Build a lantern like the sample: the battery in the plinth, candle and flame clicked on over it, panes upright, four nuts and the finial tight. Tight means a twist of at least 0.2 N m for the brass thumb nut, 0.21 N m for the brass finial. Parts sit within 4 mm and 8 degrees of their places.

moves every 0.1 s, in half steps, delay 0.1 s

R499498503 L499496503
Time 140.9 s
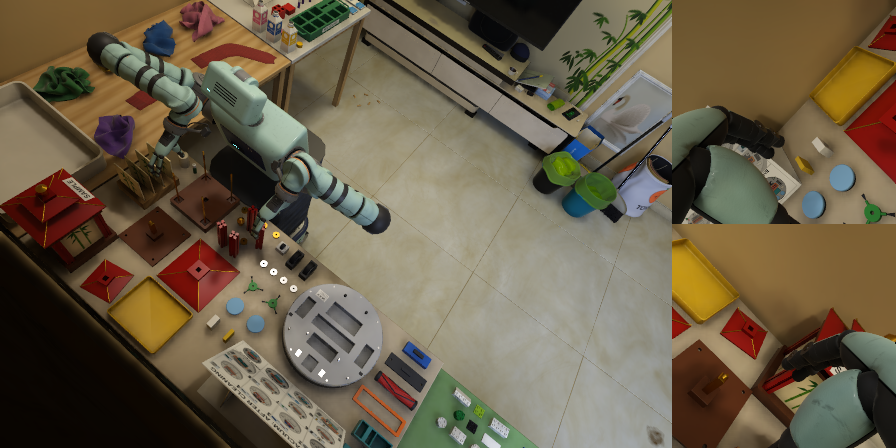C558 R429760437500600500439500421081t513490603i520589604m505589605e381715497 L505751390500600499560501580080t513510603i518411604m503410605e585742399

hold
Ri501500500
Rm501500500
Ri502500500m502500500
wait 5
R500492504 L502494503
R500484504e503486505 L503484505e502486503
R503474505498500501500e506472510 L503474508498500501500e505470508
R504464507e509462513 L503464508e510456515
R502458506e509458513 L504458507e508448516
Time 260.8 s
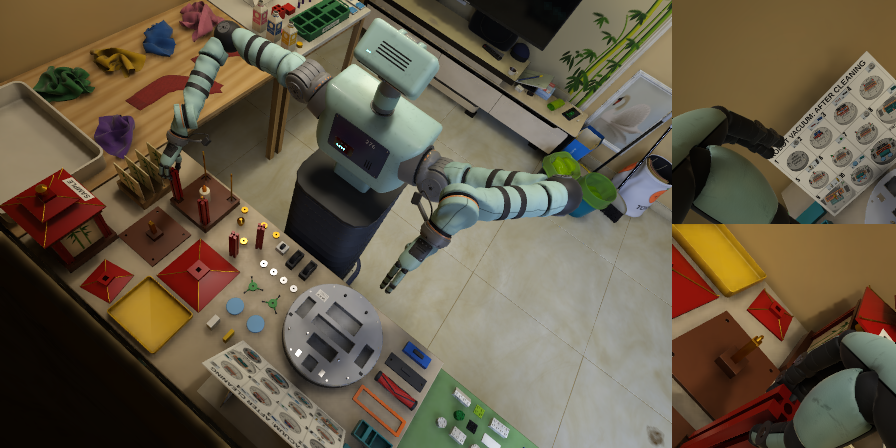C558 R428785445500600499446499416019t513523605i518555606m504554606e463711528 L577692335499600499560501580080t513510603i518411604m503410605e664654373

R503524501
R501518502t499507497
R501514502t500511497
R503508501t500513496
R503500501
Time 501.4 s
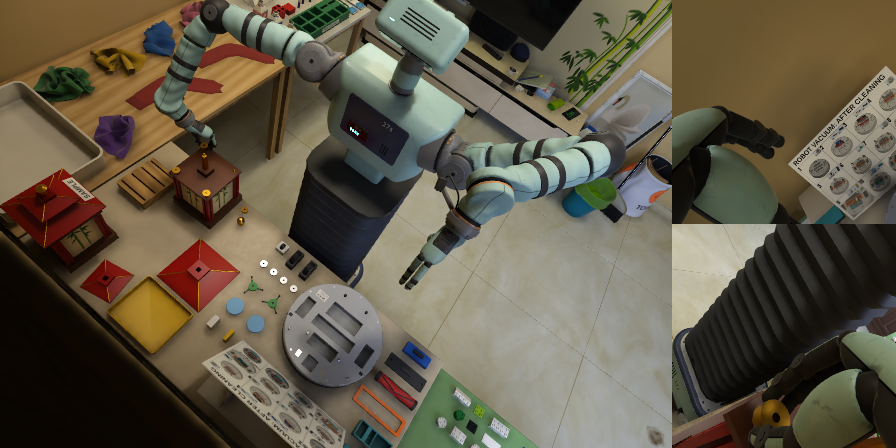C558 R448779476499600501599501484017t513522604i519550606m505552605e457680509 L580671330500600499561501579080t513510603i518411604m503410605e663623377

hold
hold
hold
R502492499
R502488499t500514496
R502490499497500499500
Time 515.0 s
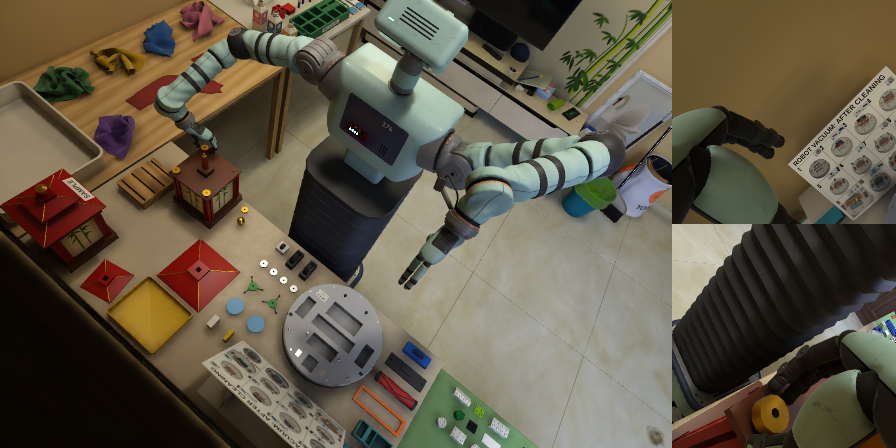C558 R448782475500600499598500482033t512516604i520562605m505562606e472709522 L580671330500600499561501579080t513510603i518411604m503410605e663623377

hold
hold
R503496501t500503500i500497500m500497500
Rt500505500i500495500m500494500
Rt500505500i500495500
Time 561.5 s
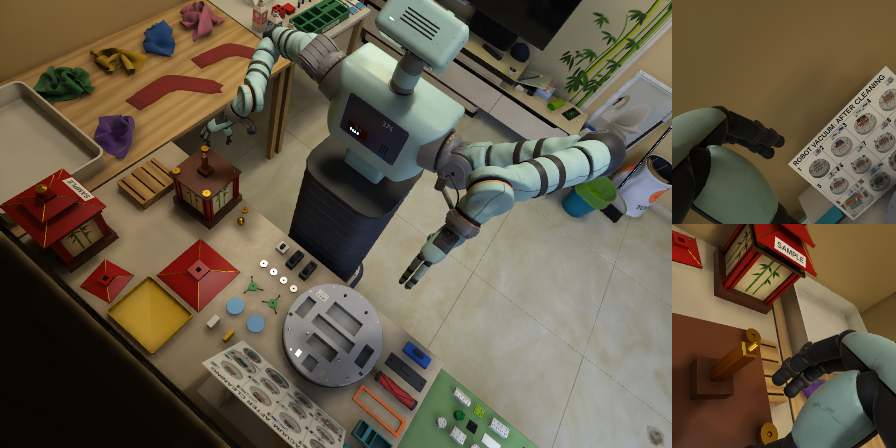C558 R461759464500600500402500479048t512509605i520569605m506570605e498714543 L580671330500600499561501579080t513510603i518411604m503410605e663623378

hold
R503500493500498500500e438428499
R504502495e429414500
Re473462498
hold
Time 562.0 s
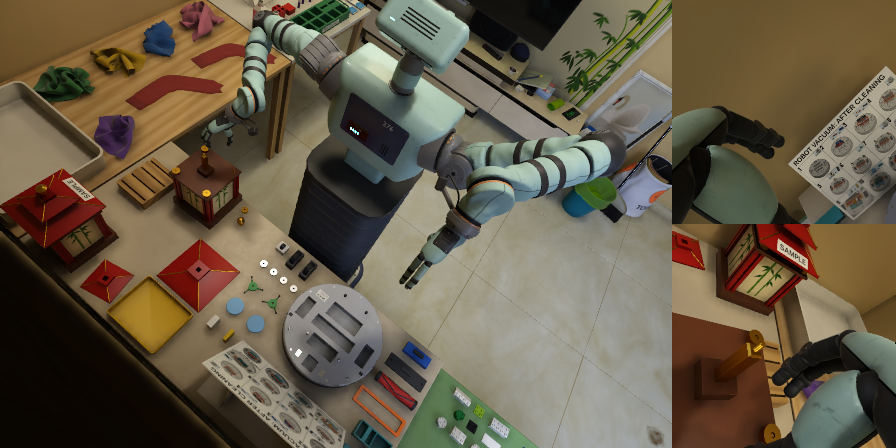C558 R462760463500600500402500478048t512509605i520569605m506570605e489703542 L580671330500600499561501579080t513510603i518411604m503410605e663623378

hold
hold
hold
R504500495500498500500e509516504
Re510518501
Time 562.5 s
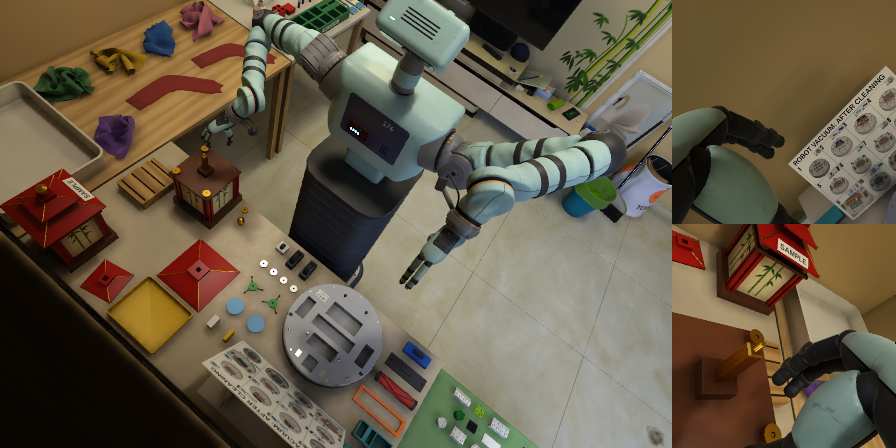C558 R462760463500600500402500478048t512509605i520569605m506570605e489703542 L580671330500600499561501579080t513510603i518411604m503410605e663623378

hold
hold
R515508493500476500500
R529520486499452498500
R534522483499444498500
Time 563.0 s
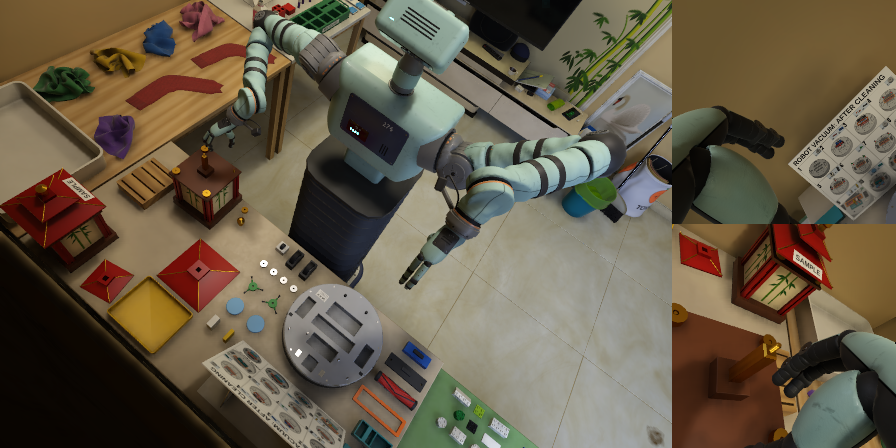C558 R465762461500600500408500460048t512509605i520569605m506570605e490701544 L580671330500600499561501579080t513510603i518411604m503410605e663623378

R536524479500442500500
R545526462500444500500
R556526443499448498500
R562526427499460498500
R563530420499474498500
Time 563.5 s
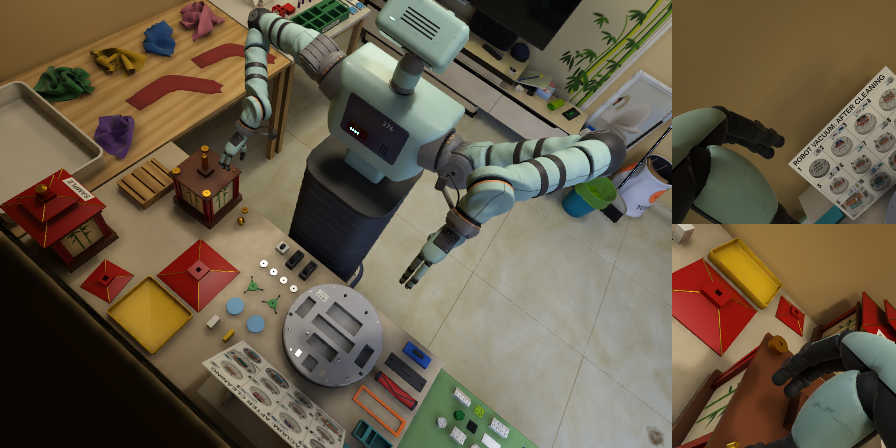C558 R479770449500600501437500422048t512509605i520569605m506570605e486706538 L580671330500600499561501579080t513510603i518411604m503410605e663623378

R553552431
R543576451499498498500e534594457
R524594482497508499500e546568475
R507602507498518501500e553552490
R500600519500518500500
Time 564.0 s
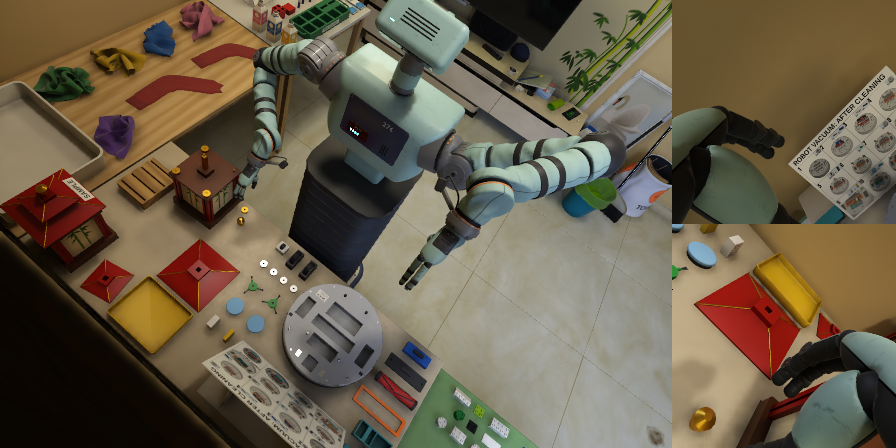C558 R488793439500600500435500424048t512509605i520569605m506570605e496729529 L580671330500600499561501579080t513510603i518411604m503410605e663623378

R497592521500514500500
R496574519500510500500
R495560515
R498548511500502500500
R498534508500502500500
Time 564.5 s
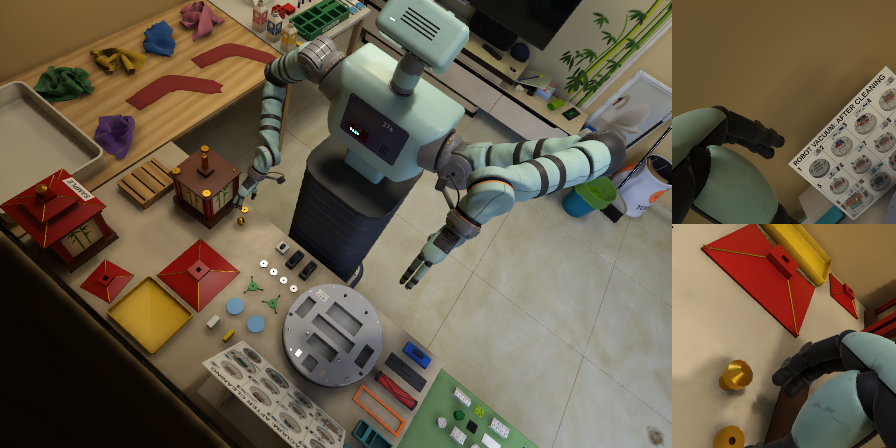C558 R487813444500600500430500429048t512509605i520569605m506570605e504736527 L580671330500600499561501579080t513510603i518411604m503410605e663623378

R499518506500502500500
hold
hold
hold
R494516502t500502500i500499500m500499500
R492534503t501507499i500497500m500497499e499508487
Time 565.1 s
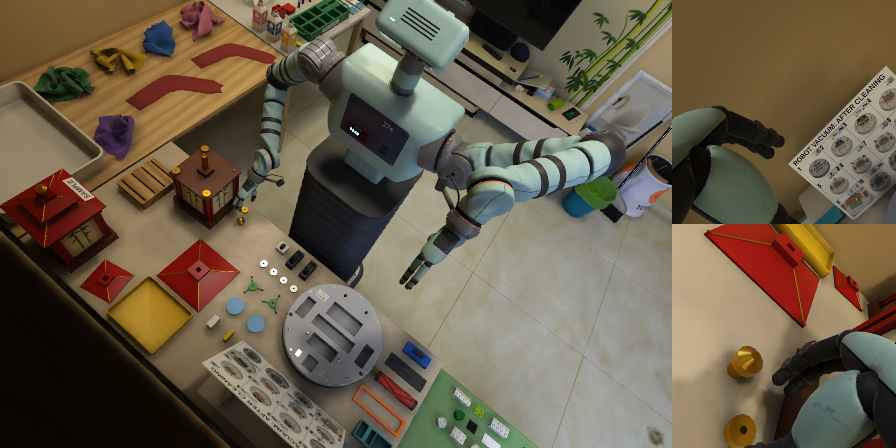C558 R487816445500600500429500429048t512509605i520569605m506570605e505736526 L580671330500600499561501579080t513510603i518411604m503410605e663623378

R495536503t500502500i500499500m500499500e502510485
R498532501t500507500i500496500m500496500e506512487
R500528500t500498500i500500501m500500501e506512487
R500522500t500498500i500501500e505510490
R500510500i500501500m500501500e504504495
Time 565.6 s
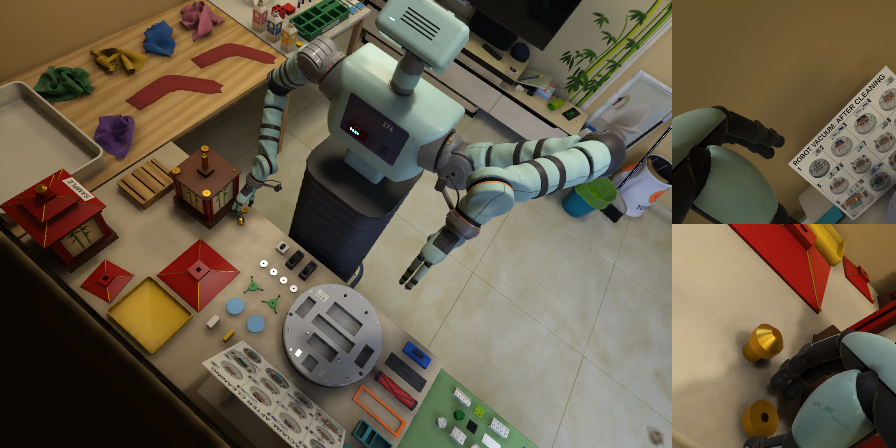C558 R486826445500600500429500429041t513513604i520567606m506567606e506740522 L580671330500600499561501579080t513510603i518411604m503410605e663623378

Re502502499
hold
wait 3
R498500501
hold
hold
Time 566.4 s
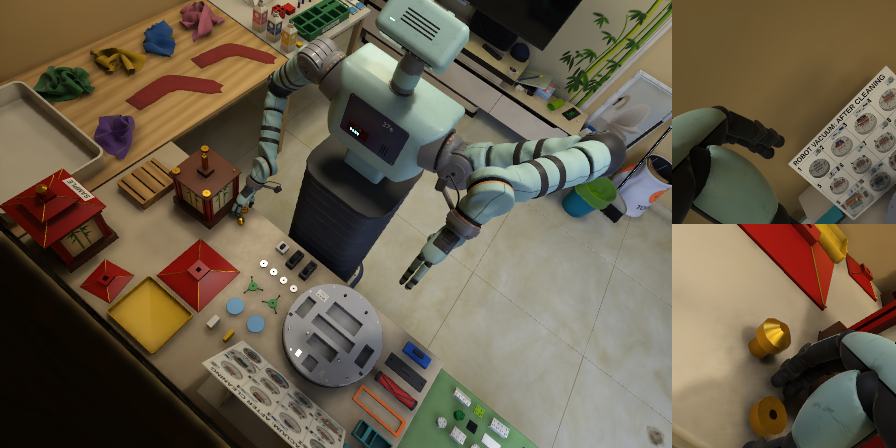C558 R485827445500600500429500429044t513511604i520567605m506567605e506740522 L580671330500600499561501579080t513510603i518411604m503410605e663623378

hold
Rt500505500i500495500m500495500
hold
Rt500505500i500495500m500495500
Rt500504500i500494500m500495500
Rt500504500i500495500m500495500
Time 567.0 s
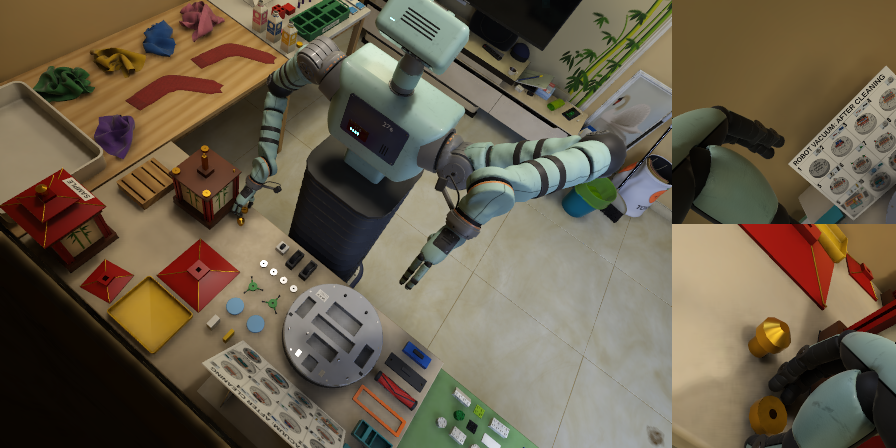C558 R485827445500600500429500429032t513517604i520561605m506561605e506740522 L580671330500600499561501579080t513510603i518411604m503410605e663623378

Rt500504500i500494500m500495500
Rt500504500i500494500m500495500
Rt500504500i500494500m500495500
Rt500505500i500494500m500495500
Rt500499500i500499500m500495500
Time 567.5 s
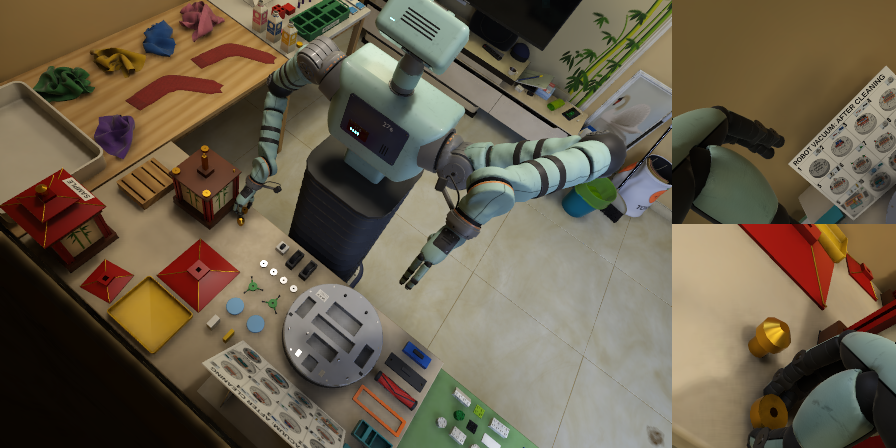C558 R485827445500600500429500429021t513521605i521554606m506554606e506740522 L580671330500600499561501579080t513510603i518411604m503410605e663623378

Rt500503499i499497499m500499499
Rt501509498i499495498m499497498
R501496502t501515497i499493498m499496498
R500490500t501514497
R498476501i499493498m500494498
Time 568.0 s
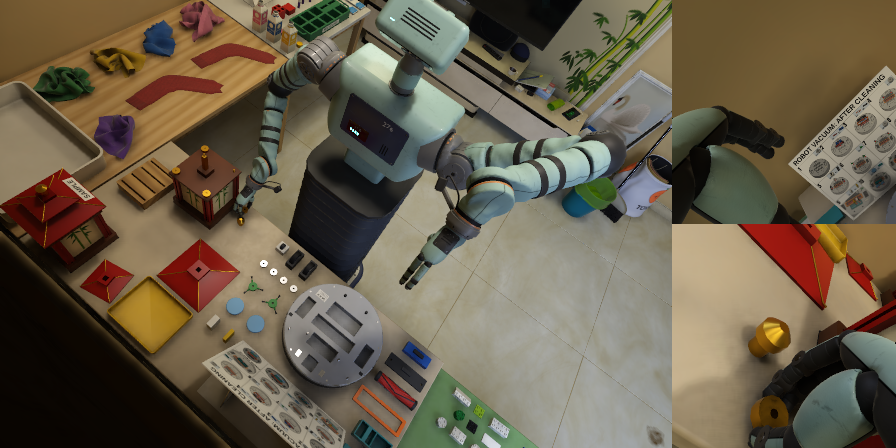C558 R486827445500600500429500429018t513522605i520553606m505553605e506740522 L580671330500600499561501579080t513510603i518411604m503410605e663623378

R500458500
R500436500498494501500
R498412501498482501500t501514496e452450533
R500404500500466500500i498492497e421428529
R500408500500450500500m500493497
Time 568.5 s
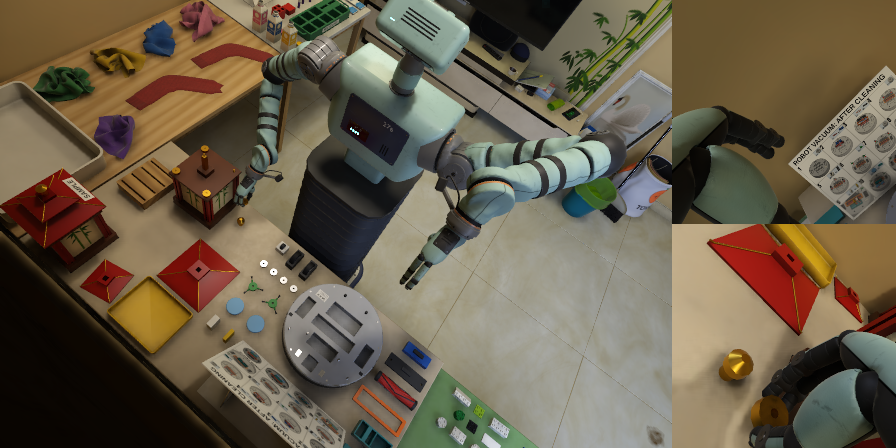C558 R486808445500600500440499420018t512522604i520552605m505553605e496729529 L580671330500600499561501579080t513510603i518411604m503410605e663623378

R498420501502442499500
R498434501502438499500
R500444500499438498500
R500448500499438498500
R498452501502438499500
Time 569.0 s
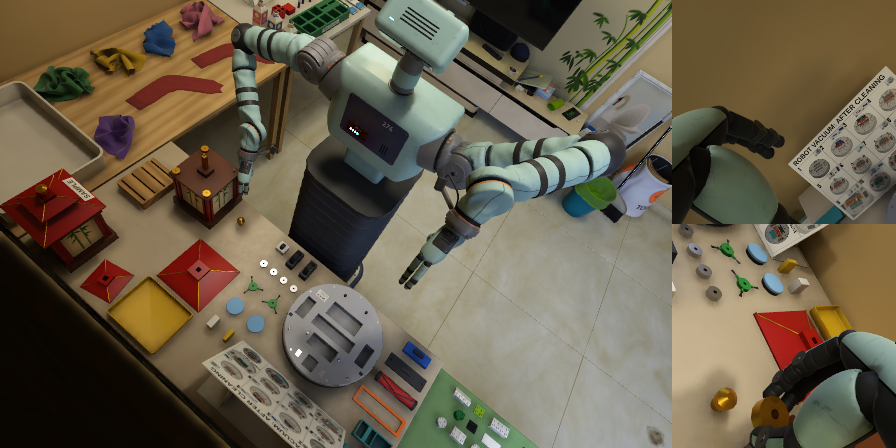C558 R486790445499600500493500400018t512522604i520552605m506553605e472703526 L580671330500600499561501579080t513510603i518411604m503410605e663623378

R497456502502438499500
R495460503501444497500
R495468503499456498500
R497474502500462500500
R499476503502462499500
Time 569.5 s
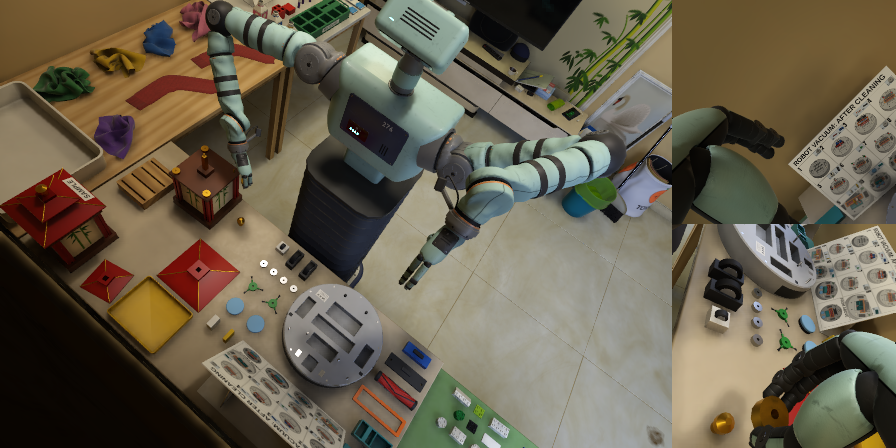C558 R485781446499600500541500409018t512522604i520552605m506553605e458681510 L580671330500600499561501579080t513510603i518411604m503410605e663623378

R499476503502464499500
R495476503500464500500
R495476503500460500500
R493476504503460501500e493458440
R493478507503462501500e499472477
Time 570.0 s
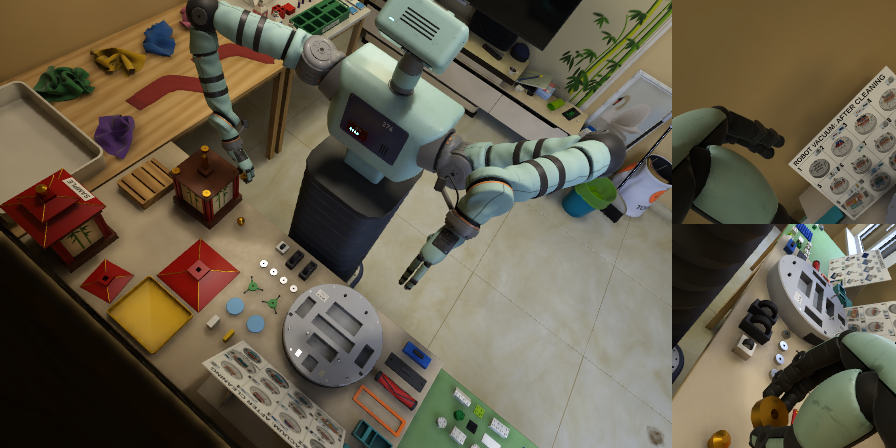C558 R484775447500600499570500429018t512522604i520552605m506553605e453666490 L580671330500600499561501579080t513510603i518411604m503410605e663623378

R494480509503460501500e500482486
R491478513503454501500e501482490
R486478519503446501500e501482483
R481482522500440500500e500490486
R477492524500438500500t502515496i499493498e498504489
